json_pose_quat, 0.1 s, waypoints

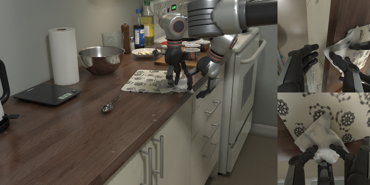R 637 -54 25, 0 0 -100, -5 -100 0, 30, tips 0 -25 145, 23 101 130, 0 24 147, -23 100 132. L 544 -46 8, 44 -2 -90, 90 -5 44, 30, tips 0 25 145, 23 -22 146, 0 -23 146, -23 -23 146. Base. Camera 225 1188 465, 39 -85 -35, -91 -41 -2
{"right": {"position": [0.637, -0.054, 0.025], "rotation": [0.001, 1.000, -0.024, -0.001], "gripper": 0.030, "thumb": [0.000, -0.025, 0.145], "index": [0.023, 0.101, 0.130], "middle": [0.000, 0.024, 0.147], "ring": [-0.023, 0.100, 0.132]}, "left": {"position": [0.544, -0.046, 0.008], "rotation": [0.163, 0.707, 0.671, 0.154], "gripper": 0.030, "thumb": [0.000, 0.025, 0.145], "index": [0.023, -0.022, 0.146], "middle": [0.000, -0.023, 0.146], "ring": [-0.023, -0.023, 0.146]}, "base": [0.000, 0.000, 0.000]}

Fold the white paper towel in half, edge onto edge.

{"right": {"position": [0.638, -0.055, 0.022], "rotation": [0.002, 1.000, -0.024, -0.001], "gripper": 0.031, "thumb": [0.000, -0.024, 0.145], "index": [0.023, 0.103, 0.130], "middle": [0.000, 0.023, 0.147], "ring": [-0.023, 0.103, 0.129]}, "left": {"position": [0.541, -0.046, 0.003], "rotation": [0.162, 0.708, 0.669, 0.156], "thumb": [0.000, 0.024, 0.145], "index": [0.023, -0.023, 0.146], "ring": [-0.023, -0.022, 0.146]}}
